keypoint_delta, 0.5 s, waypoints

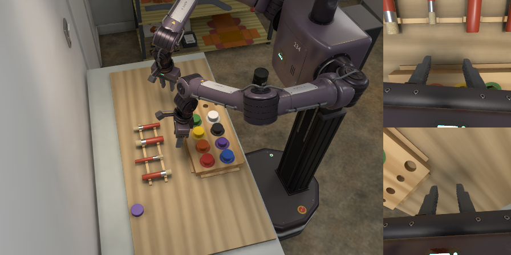R -96 1073 1072, 4 99 13, -90 -2 44, 32. L -50 1111 827, -16 99 -2, -13 0 99, 54. Base. Camera 1204, 0 78 62, 100 0 0

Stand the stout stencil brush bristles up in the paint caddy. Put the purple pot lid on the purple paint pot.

R509518377470490576460485519 L460511384471490510456490495 B500500500
